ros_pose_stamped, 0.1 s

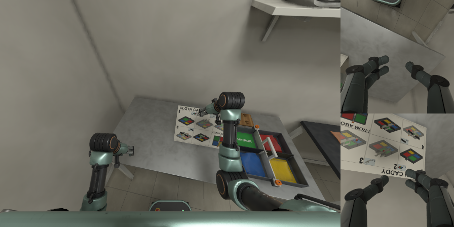R 579 -207 1152, 49 10 -87, -16 99 2, 32, tips 0 -25 145, 12 24 147, -12 24 147. L 385 254 1030, 20 -1 -98, -17 98 -4, 32, tips 0 25 145, 12 -24 146, -12 -24 147. Base. Head 0 49. Camera 137 8 1654, 66 0 -75, 0 -100 0
right_pose: {position: {x: 0.5795, y: -0.2070, z: 1.1523}, orientation: {x: -0.078, y: 0.963, z: 0.029, w: 0.257}}
right_gripper: {position: 0.0324}
right_thumb: {thumb_x: 0.0000, thumb_y: -0.0254, thumb_z: 0.1453}
right_index: {index_x: 0.0115, index_y: 0.0241, index_z: 0.1469}
right_middle: {middle_x: -0.0115, middle_y: 0.0240, middle_z: 0.1469}
left_pose: {position: {x: 0.3847, y: 0.2542, z: 1.0295}, orientation: {x: -0.089, y: 0.991, z: -0.012, w: 0.102}}
left_gripper: {position: 0.0319}
left_thumb: {thumb_x: 0.0000, thumb_y: 0.0252, thumb_z: 0.1454}
left_index: {index_x: 0.0115, index_y: -0.0238, index_z: 0.1462}
left_middle: {middle_x: -0.0115, middle_y: -0.0240, middle_z: 0.1467}
base: {forward: 0.0000, left: 0.0000, turn_left: 0.000}
head: {pan: 0.000, tilt: 0.849}

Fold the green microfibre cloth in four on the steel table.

right_pose: {position: {x: 0.5768, y: -0.2107, z: 1.1529}, orientation: {x: -0.077, y: 0.962, z: 0.031, w: 0.258}}
right_thumb: {thumb_x: 0.0000, thumb_y: -0.0256, thumb_z: 0.1461}
right_index: {index_x: 0.0115, index_y: 0.0243, index_z: 0.1468}
right_middle: {middle_x: -0.0115, middle_y: 0.0241, middle_z: 0.1469}
left_pose: {position: {x: 0.3823, y: 0.2512, z: 1.0312}, orientation: {x: -0.089, y: 0.991, z: -0.010, w: 0.103}}
left_gripper: {position: 0.0320}
left_thumb: {thumb_x: 0.0000, thumb_y: 0.0254, thumb_z: 0.1453}
left_index: {index_x: 0.0115, index_y: -0.0239, index_z: 0.1461}
left_middle: {middle_x: -0.0115, middle_y: -0.0241, middle_z: 0.1467}
base: {forward: 0.0073, left: 0.0114, turn_left: 0.011}
